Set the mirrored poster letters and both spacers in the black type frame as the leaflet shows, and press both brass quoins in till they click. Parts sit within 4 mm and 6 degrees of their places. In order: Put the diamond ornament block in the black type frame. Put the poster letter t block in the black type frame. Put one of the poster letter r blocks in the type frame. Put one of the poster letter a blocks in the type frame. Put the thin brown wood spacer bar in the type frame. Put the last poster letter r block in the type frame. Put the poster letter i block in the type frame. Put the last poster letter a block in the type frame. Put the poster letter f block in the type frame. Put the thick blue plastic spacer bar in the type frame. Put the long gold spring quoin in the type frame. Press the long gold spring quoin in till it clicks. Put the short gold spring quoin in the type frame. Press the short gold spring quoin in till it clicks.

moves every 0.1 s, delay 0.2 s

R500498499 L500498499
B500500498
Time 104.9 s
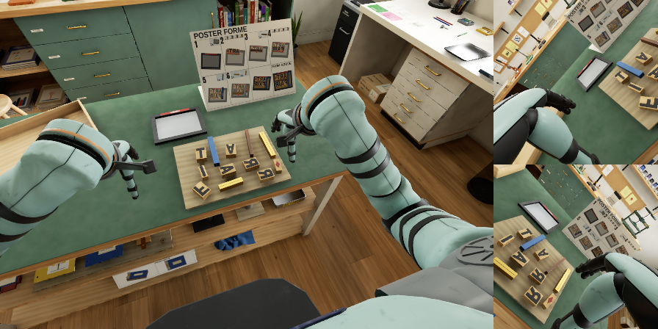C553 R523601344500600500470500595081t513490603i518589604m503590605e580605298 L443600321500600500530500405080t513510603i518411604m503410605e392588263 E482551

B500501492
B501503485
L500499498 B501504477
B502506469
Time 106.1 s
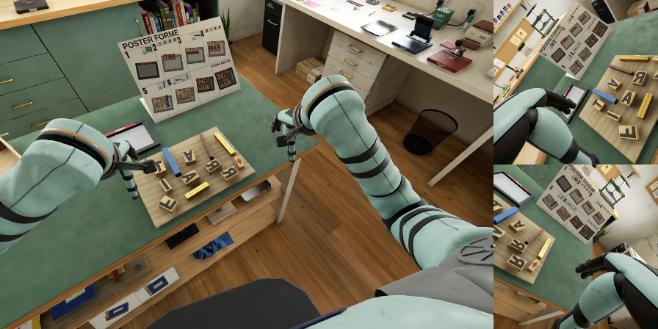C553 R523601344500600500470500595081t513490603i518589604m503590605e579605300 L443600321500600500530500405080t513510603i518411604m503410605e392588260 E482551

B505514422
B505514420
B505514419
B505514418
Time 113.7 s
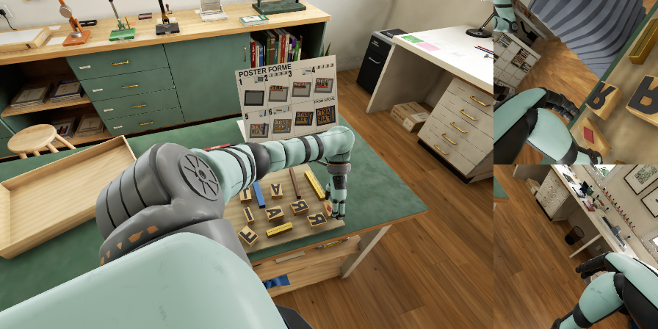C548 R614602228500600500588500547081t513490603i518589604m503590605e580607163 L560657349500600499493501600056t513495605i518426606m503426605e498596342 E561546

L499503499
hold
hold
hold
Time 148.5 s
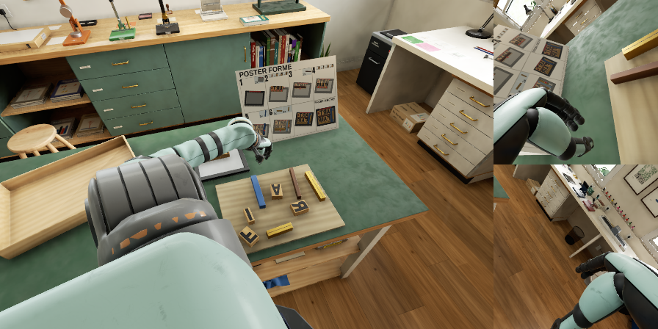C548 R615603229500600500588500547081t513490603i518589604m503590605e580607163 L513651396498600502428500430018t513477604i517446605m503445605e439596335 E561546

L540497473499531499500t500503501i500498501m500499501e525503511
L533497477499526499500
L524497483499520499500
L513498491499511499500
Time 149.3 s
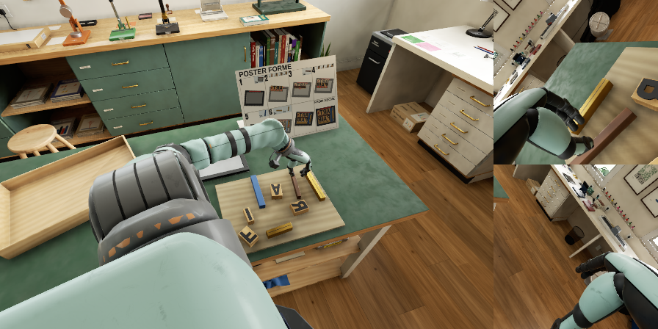C548 R615603228500600500588500547081t513490603i518589604m503590605e580607163 L538651379500600500400500493019t513477604i518445605m503445605e453596342 E561546

L499506500
L499514499
L499518499
L499518499
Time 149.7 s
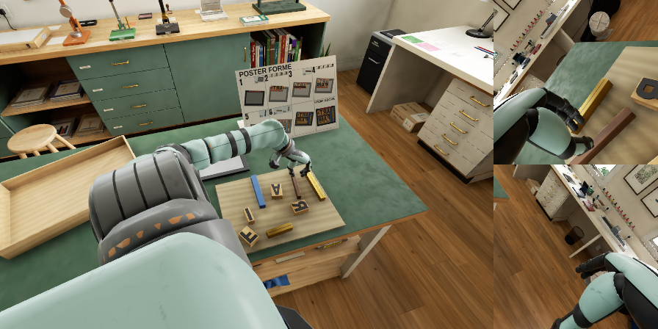C548 R615603228500600500588500547081t513490603i518589604m503590605e580607163 L538652379500600500400500493019t513477604i518445605m503445605e454596342 E561546

L499514499
L499508499
L499502499500499500500
L500499499
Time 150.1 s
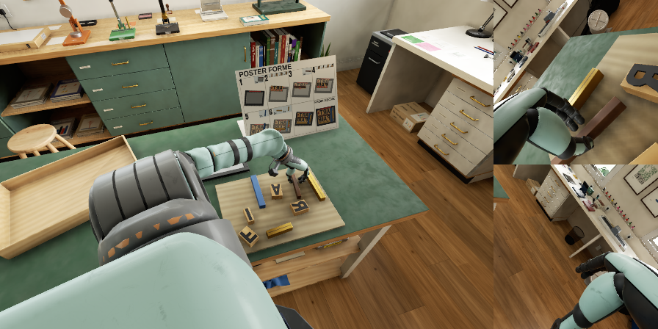C548 R615603228500600500588500547081t513490603i518589604m503590605e580607163 L538660379500600500400500493019t513477604i518445605m503445605e456600340 E561546

hold
hold
Lt500497500i500502500m500503500
L499499499t500495500i500505500m500505500
Lt500495500m500506500
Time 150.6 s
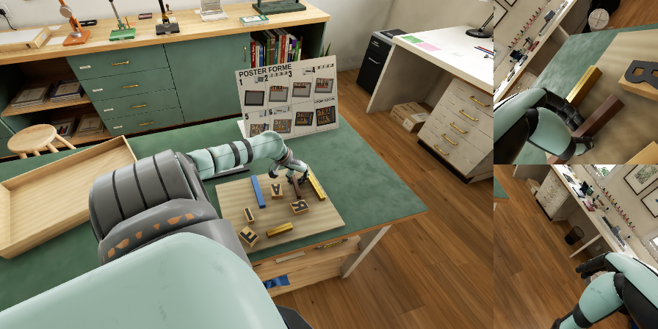C548 R615603228500600500588500547081t513490603i518589604m503590605e580607163 L538661379500600500400500492019t513477604i518445605m503445605e456601340 E561546

Lt500495500i500505500m500506500
L500498499t500497500i500505500m500506500
Lt500500499i500505500m500500499
Lt500495498i500502499m501502498
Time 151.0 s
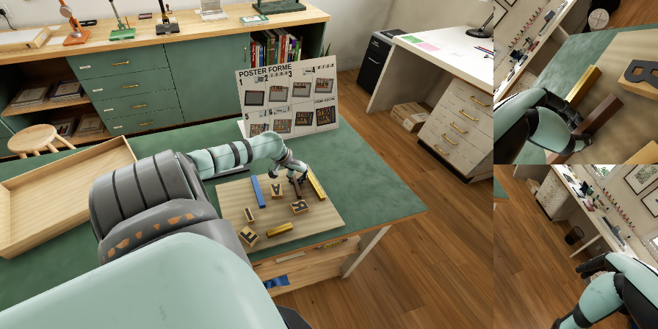C548 R615603228500600500588500547081t513490603i518589604m503590605e580607163 L538662379500600500400500492010t513473605i518450605m503450606e456601340 E561546

L499497499t501490497i500503498m501503498
L499490499t501486496i500505497m500504498
L499482500m500504499
L492476502500495500500i499506498
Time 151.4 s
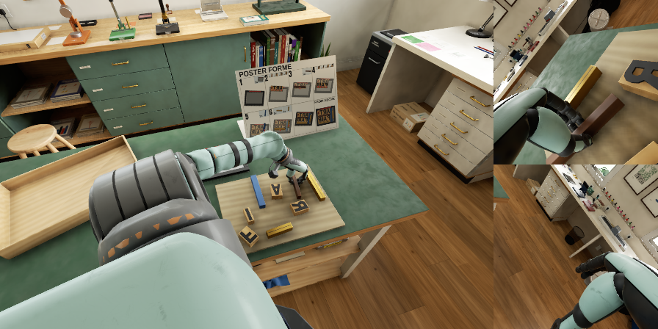C548 R615603228500600500588500547081t513490603i518589604m503590605e580607163 L538661379500600500400500492008t513473604i518452605m504451605e456601340 E561546

L483473505500488500500t501489497
L468482510500478500500i499507498m500505498e469491493
L454493516500469500500e465496484
L448498518500464500500e466500480
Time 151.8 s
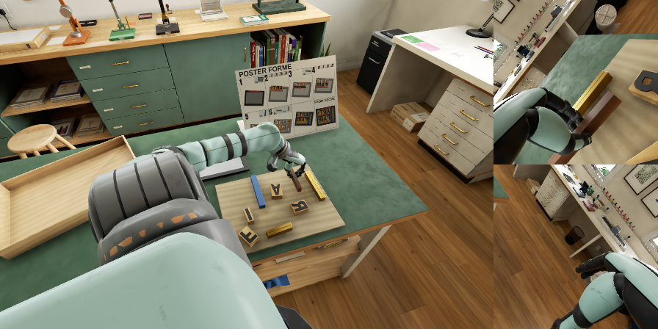C548 R615603228500600500588500547081t513490603i518589604m503590605e580607163 L534652380500600500401500483007t513471604i517451605m503451606e450596341 E561546

L448499519500463500500e471503478
L448500519500463500500e478507476
L448499519501464501500e483509476
L447500518501463501500e488512477
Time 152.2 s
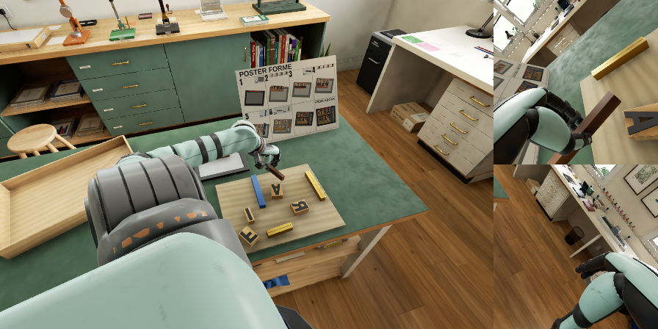C548 R615602228500600500588500547081t513490603i518589604m503590605e581607163 L514650388501600499423500437007t513471605i517451605m503452606e435595333 E561546

L447500518500463500500e494513480
L447499518500463501500
L448500518501463501500
L450502517501465501500
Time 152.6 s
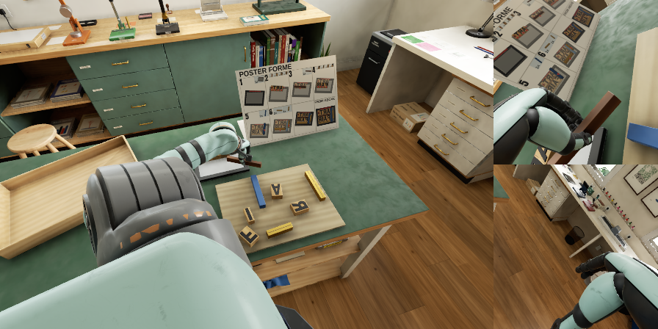C548 R615603229500600500588500547081t513490603i518589604m503590605e580607164 L494651396501600499461500408007t513471605i517451605m503452606e429599324 E561546

L456503515500469501500
L472507509500480501500
L488511503500491502500
L496507500
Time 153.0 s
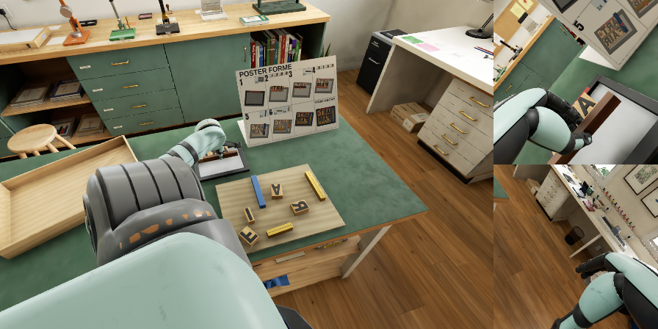C548 R615603229500600500588500547081t513490603i518589604m503590605e580607164 L470651406502600500519500402007t513471605i517451605m503452606e432604320 E561546

hold
Lt500489496
L500499498
L500500499501501500500
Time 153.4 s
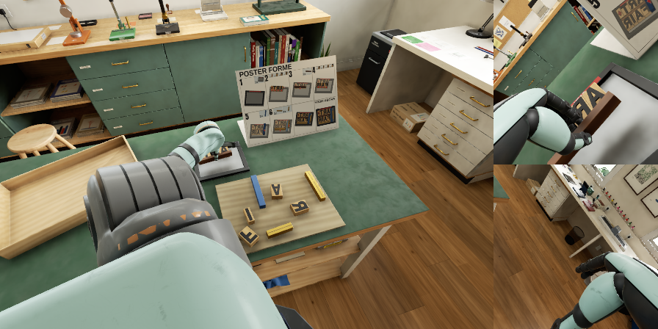C548 R615603229500600500588500547081t513490603i518589604m503590605e580607163 L466655407500600500526500404007t513471605i517451605m503452606e433605320 E561546

L500503498502505501500
L500507497504508502500
L500510497503505502500
L499512498
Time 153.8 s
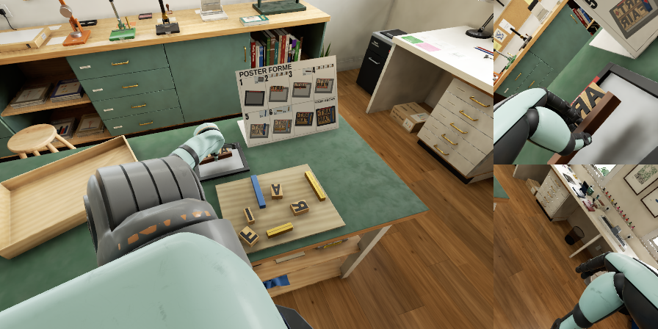C548 R615603229500600500588500547081t513490603i518589604m503590605e580607163 L466656406499600501523501403007t513471604i517451605m503452606e433605320 E561546

L498509499
L498506499
L498503498
L498500498
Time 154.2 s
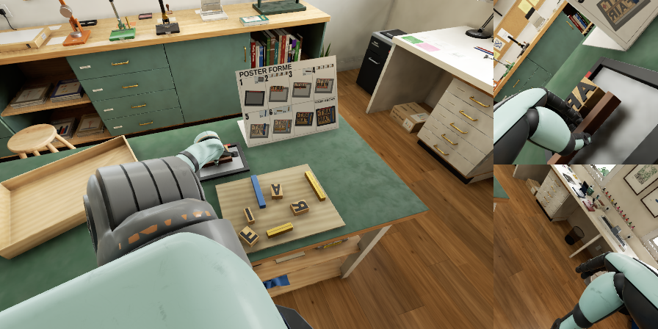C548 R615603229500600500588500547081t513490603i518589604m503590605e580607164 L466661406498600504519504402007t513471604i517451605m503452606e433606318 E561546

L499499499
hold
hold
Lt499492498i500505498m500503499
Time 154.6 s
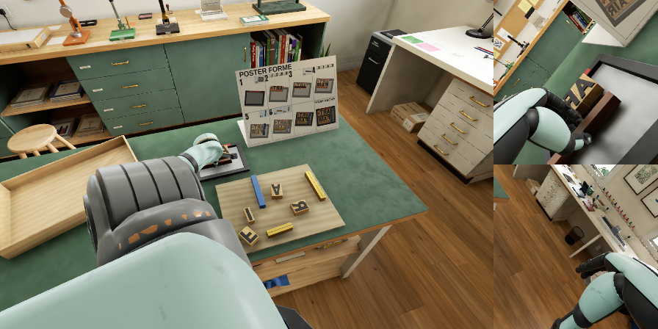C548 R615603229500600500588500547081t513490603i518589604m503590605e580607164 L465663406498600504519504402007t513471604i517451605m503452606e433606318 E561546

L500499499t500497499i500502499m500501499
Lt500501500i500499500m500499500
Lt500501500i500498500m500498500
Lt500501500i500498500m500498500
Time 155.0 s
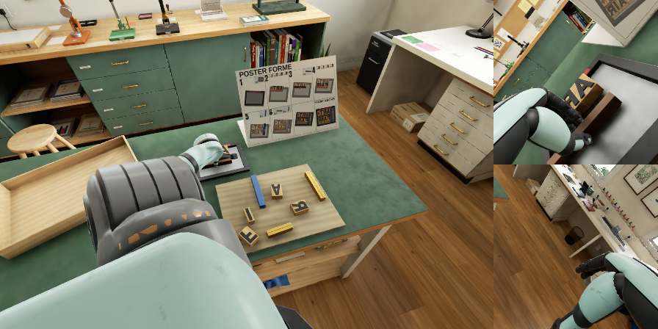C548 R615603229500600500588500547081t513490603i518589604m503590605e580607164 L465663406498600504519504402009t513472605i517451605m503452605e433606318 E561546

L499498499502500500500t500502500i500497500m500497500
L500497498508499501500t500505500i500494500m500492500
L500496496515498503500t500509500i500491500m500486500
L500496494522496504500t500507500m501485500
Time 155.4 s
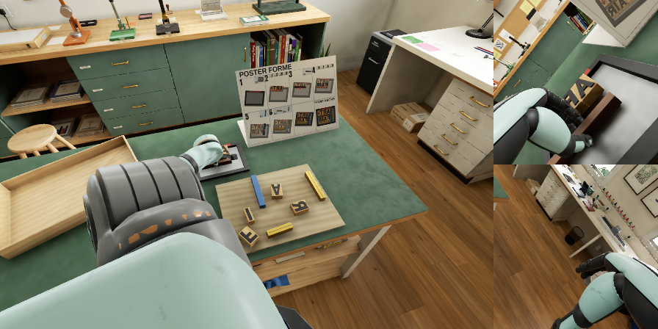C548 R615603229500600500588500547081t513490603i518589604m503590605e580607164 L465663406497600507519507402013t513475605i517448605m503450605e433606318 E561546

L500496494526496505500t500504500m501487500e510519471
L500496498522497505500m501495500e511515479
L500497503516498504500m500502500e511510489
L498498508510498502500m499505500
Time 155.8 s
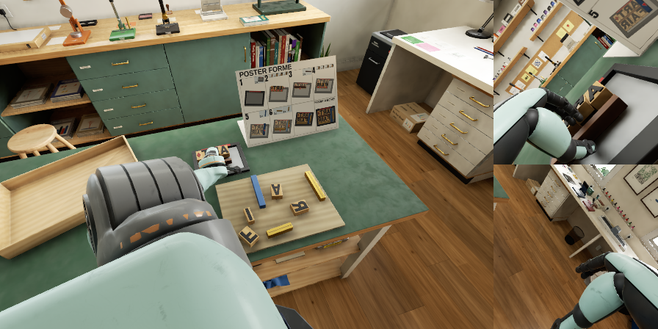C547 R615603229500600500588500547081t513490603i518589604m503590605e580607164 L465661405490592538522539411032t513482605i517440605m504435605e435613307 E561546

L497499511
L496499511502500500500
L496498511
L497498508
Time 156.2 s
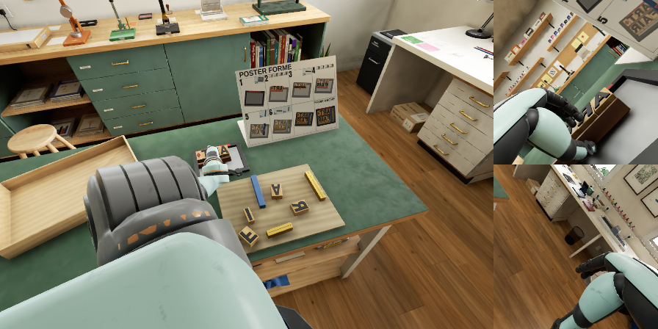C548 R615603229500600500588500547081t513490603i518589604m503590605e580607164 L464661409487587548523550416031t513482605i517440605m503439605e439616306 E561546

L498498505
L499495502
L500491499498500500500
L499485499489500497500
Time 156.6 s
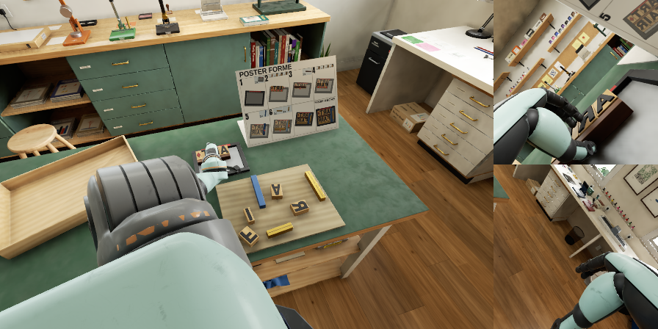C548 R615603229500600500588500547081t513490603i518589604m503590605e580607164 L463661413487586549523551417031t513483605i517440605m503439605e439615309 E561546

L499481501481500495500
L500486500486500496500
hold
L500497500499500500500
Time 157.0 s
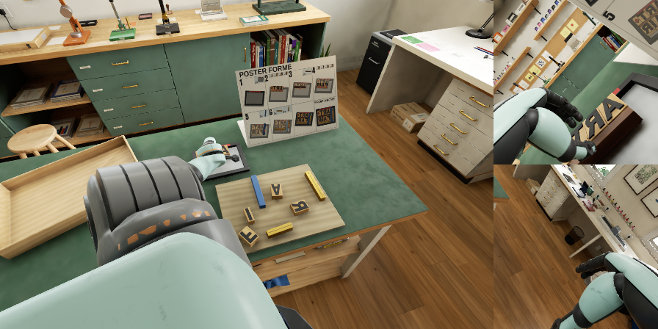C547 R615603229500600500588500547081t513490603i518589604m503590605e580607164 L463655413491594533525534409030t513482605i517440605m503439605e436611312 E561546

hold
L500498499
L501497498t500503500i500497500m500497501e497498501
L505491494499500500500t500506500i500493500m500494501
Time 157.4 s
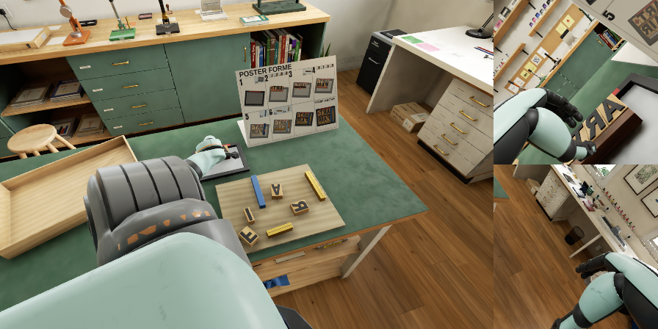C548 R615603229500600500588500547081t513490603i518589604m503590605e580607164 L463655413491595531525532408030t513482605i517440605m503439605e436611313 E561546

L512486489498500499500
L526489479497499499500
L538494470496499499500
L543497467495499499500e523517487
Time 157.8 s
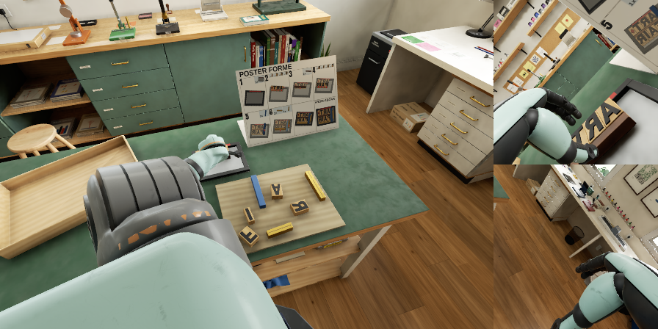C548 R615602229500600500588500547081t513490603i518589604m503590605e581607163 L468651409492595529525530408041t513487605i517433605m503434606e435610313 E561546

L545499466494499498500e527517488
L545499466494499498500e530517486
L544499466495499499500e533516485
L543499466495499499500e535514485
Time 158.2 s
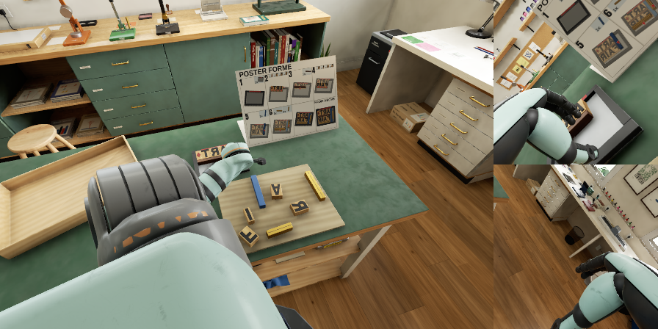C547 R615603229500600500588500547081t513490603i518589604m503590605e580607164 L486651394494598521527522406042t513488605i517433605m503433606e445618307 E561546

L544499465494499498500e535512486
L544498465494499498500e529508493
L544498466494499498500e522504500
L543499467494499498500e521501504
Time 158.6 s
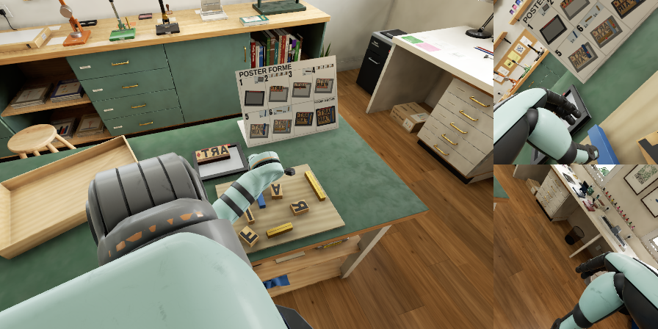C547 R615603229500600500588500547081t513490603i518589604m503590605e580607164 L506651379496599513529514405042t513488605i517433605m503433606e459624300 E561546

L542499467495499499500e523501505
L541499468495499499500e524500505
L538499470495499498500e524500504
L531498475495499498500e523500499
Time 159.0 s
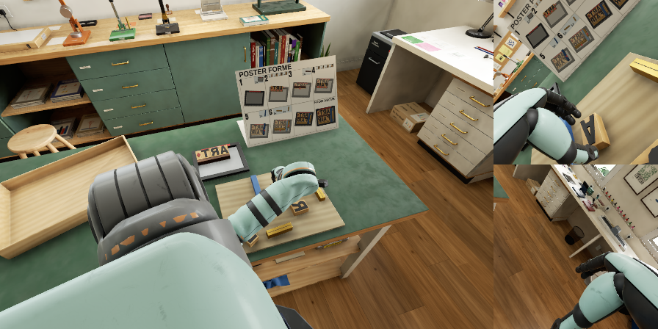C548 R615603229500600500588500547081t513490603i518589604m503590605e580607164 L525651364498600506531506405042t513488605i517433605m503433606e469625301 E561546

L523499481
L512499490498500499500
L503499497
hold
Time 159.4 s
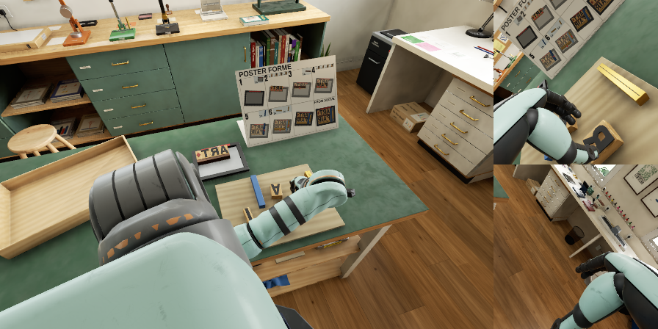C547 R615603229500600500588500547081t513490603i518589604m503590605e580607164 L538651354500600501532501405042t513488605i517433605m503433606e479626300 E561546

hold
hold
hold
L499499500
L498499500
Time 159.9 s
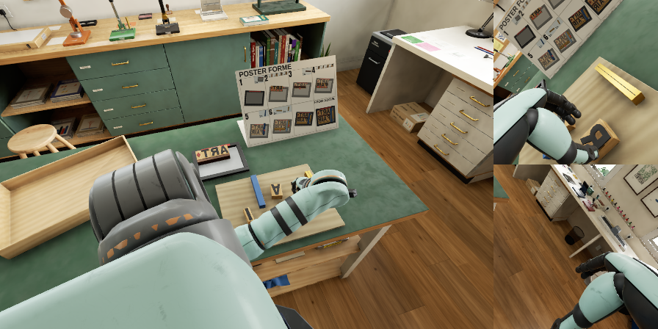C547 R615603229500600500588500547081t513490603i518589604m503590605e580607164 L538651353500600500532500405042t513488605i517433605m503433606e480626300 E561546

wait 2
L499499500
hold
L499503500
L499509500e494499505
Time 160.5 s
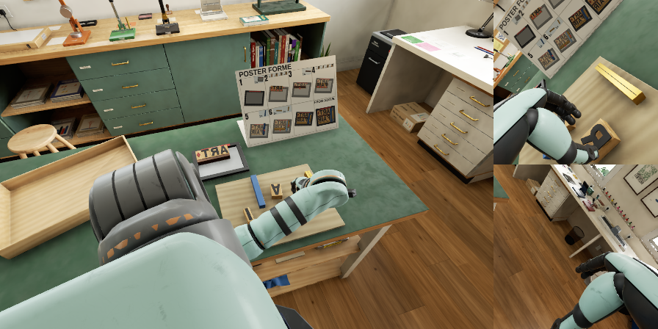C547 R615603229500600500588500547081t513490603i518589604m503590605e580607164 L538651354500600500532500405042t513488605i517433605m503433606e480626300 E561546

L499514499e490498511
L499517499500501500500e490498512
L499515500e493498508
L499509500
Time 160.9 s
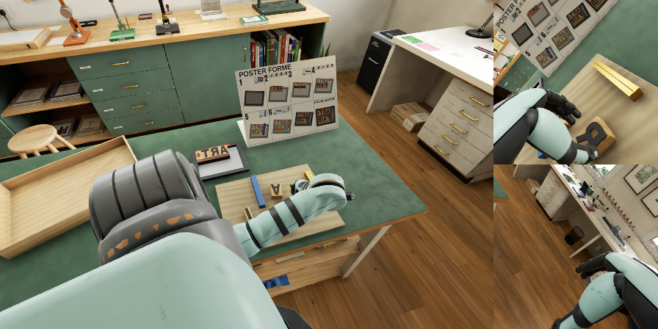C547 R615603229500600500588500547081t513490603i518589604m503590605e580607164 L538655354500600500532500405042t513488605i517433605m503433606e477625302 E561546

L499504499
L499501499
L499499500
hold
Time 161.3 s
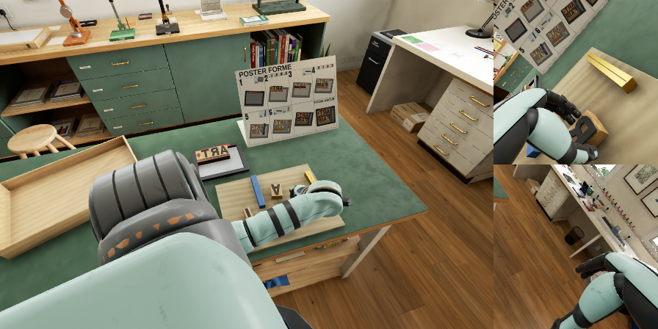C547 R615603229500600500588500547081t513490603i518589604m503590605e580607164 L538661353500600500531500405042t513488605i517433605m503433606e475625304 E561546

hold
Lt500493500i500505500m500506500
L500500500
Lt500494500i500505500m500506500
L499499499t500499500i500505500m500501500
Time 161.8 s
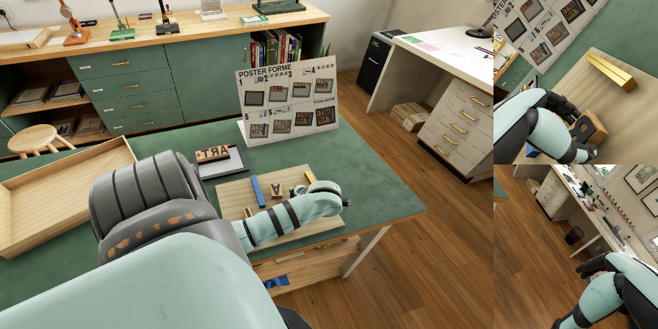C547 R615603229500600500588500547081t513490603i518589604m503590605e580607164 L538661354500600500531500405037t513485605i517435605m503436606e475625304 E561546

Li500501500m500502499
L499497500t500494499i500502500m501503499
L499490500t501489498i500504499m501504499
L498482500500499500500t501487498i500506499m500505499
L490478504500495500500
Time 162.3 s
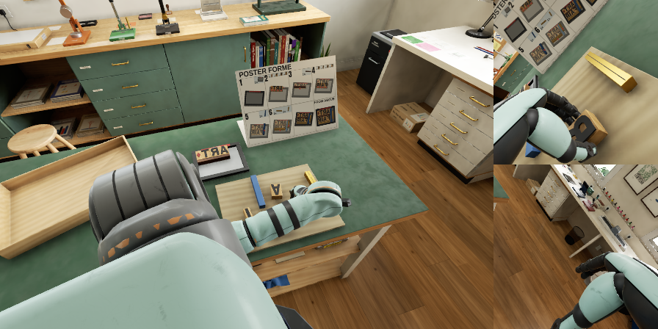C547 R615603229500600500588500547081t513490603i518589604m503590605e580607164 L538661354500600500531500405033t513484605i517438605m503438606e475625304 E561546

L480477510500490500500t501488498i500507499m500506499
L467485518500483500500m500506498e501501495
L455494525500476500500e499501498
L449498528500474501500e500501499
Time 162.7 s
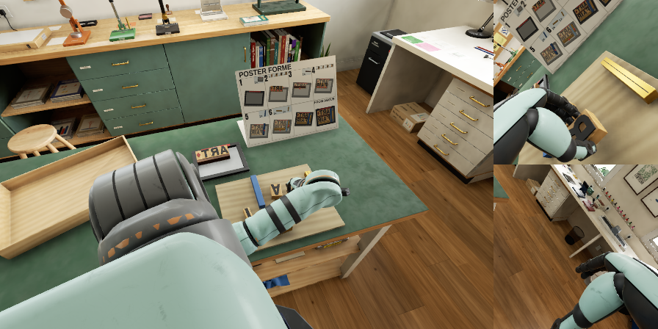C547 R615603229500600500588500547081t513490603i518589604m503590605e580607164 L533652356500600500538500408031t513482605i518438605m503438606e477625301 E561546

L448499528501473501500e502500501
L449499528501473501500e503498506
L449499528500473501500e504497511
L449499528500474501500
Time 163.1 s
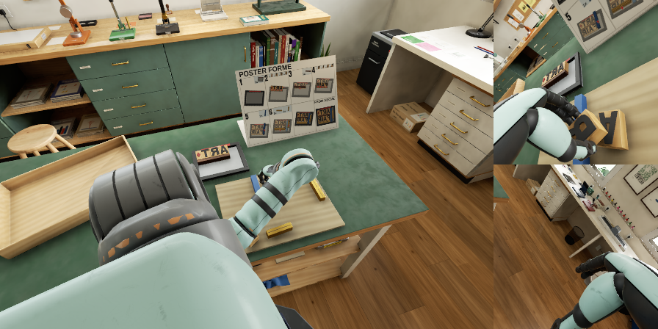C548 R615602228500600500588500547081t513490603i518589604m503590605e580607164 L513651368501600500570499428031t513483605i518438605m503439605e477626301 E561546

L449499528501474501500
L449498528501473501500
L449498528501473501500e500489529
L449498528501473501500t499488497e499487533
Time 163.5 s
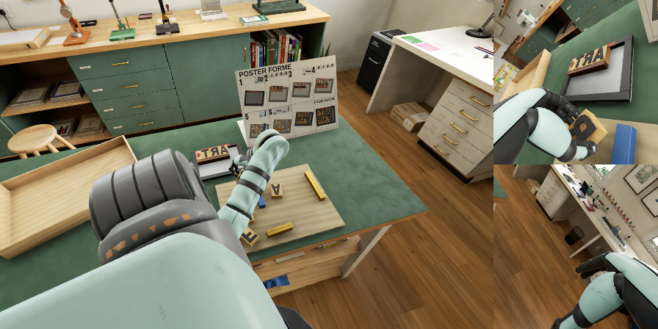C548 R615603229500600500588500547081t513490603i518589604m503590605e580607164 L491651381500600499592499462031t513483605i518438605m503439605e479624307 E561546

L449498528501474501500e501483535
L452499526501475501500e498480537
L457499523501477500500e491477536
L470504515501485500500e490483525
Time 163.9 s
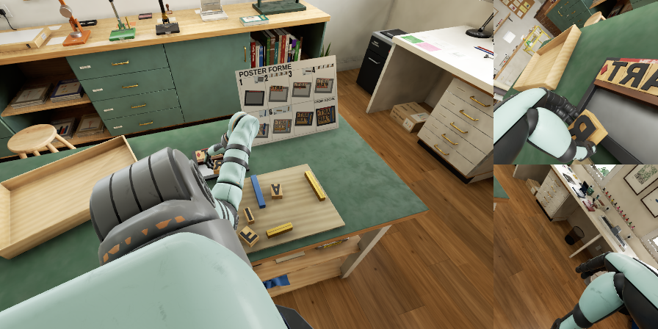C548 R615603228500600500588500547081t513490603i518589604m503590605e580607163 L468651393500600499600500502031t513483605i518439605m503439605e480618321 E561546

L485507508501493501500e492491513
L494504502501497501500
L498500499
hold
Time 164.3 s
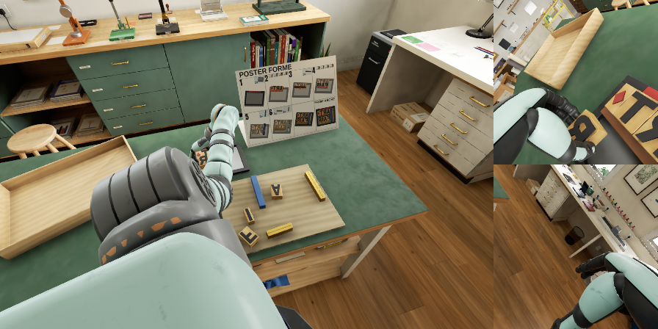C548 R615603228500600500588500547081t513490603i518589604m503590605e580607163 L456654401500600499597500525031t512483604i518439605m503439605e476611332 E561546

hold
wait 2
L500498499
hold
hold
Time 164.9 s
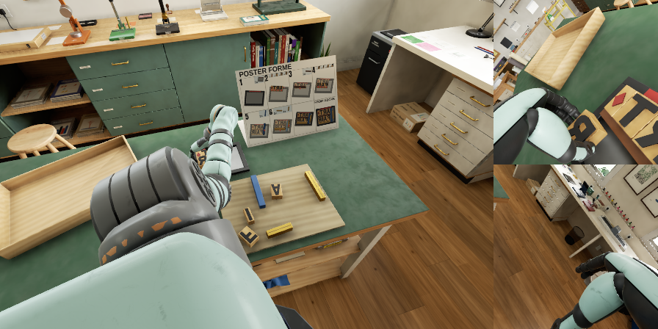C548 R615603228500600500588500547081t513490603i518589604m503590605e580607163 L455654401500600500597500526031t512483604i518439605m503439605e476611332 E561546

L501502499500501501500t501488498m501505499
L501507499500501502500
L500510499
L499511500
L497508500
